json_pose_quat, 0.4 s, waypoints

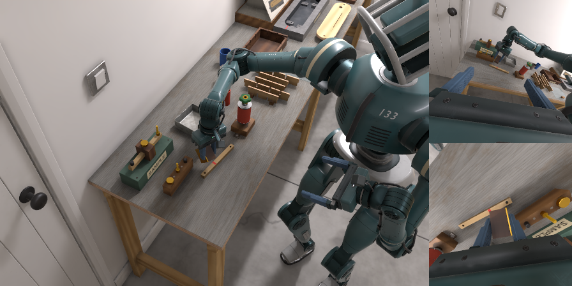R 443 -322 93, 5 -1 -100, 100 4 5, 36. L 343 51 295, 27 -91 -31, -92 -34 20, 110. Base. Camera 932 402 1149, -38 -54 -75, -82 58 1
{"right": {"position": [0.443, -0.322, 0.093], "rotation": [0.021, 0.694, 0.720, 0.013], "gripper": 0.036}, "left": {"position": [0.343, 0.051, 0.295], "rotation": [0.400, 0.696, -0.413, 0.431], "gripper": 0.110}, "base": [0.000, 0.000, 0.000]}

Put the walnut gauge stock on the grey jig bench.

{"right": {"position": [0.487, -0.239, 0.085], "rotation": [0.185, 0.594, 0.775, -0.111], "gripper": 0.000}, "left": {"position": [0.343, 0.052, 0.295]}}
